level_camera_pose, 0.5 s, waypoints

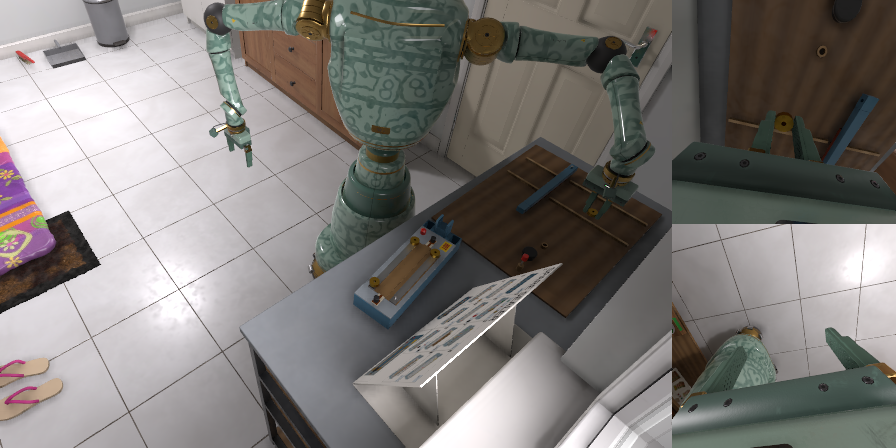R -327 1115 1373, 0 100 0, -66 0 75, 110. L 731 873 876, 1 100 1, -68 0 73, 25. Base. Camera 1798, 2 73 68, 100 -3 0
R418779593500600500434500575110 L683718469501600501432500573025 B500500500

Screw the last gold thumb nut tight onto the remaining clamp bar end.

L683718469501600501432500573000 B570397527
